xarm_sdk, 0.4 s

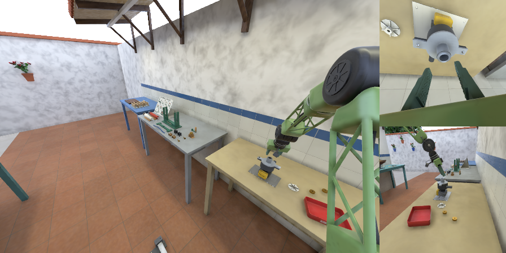R 914 177 188, 41 9 -91, -22 98 -1, 52. Base. Camera 15 247 740, 74 51 -43, 57 -82 0
arm.set_servo_cartesian([914.0, 176.7, 188.1, -179.5, 25.0, -167.0])
arm.set_gripper_position(428)
base.move(0.0, 0.0, 0.0)

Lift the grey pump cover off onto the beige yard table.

arm.set_servo_cartesian([913.9, 182.1, 185.0, -180.1, 25.5, -167.7])
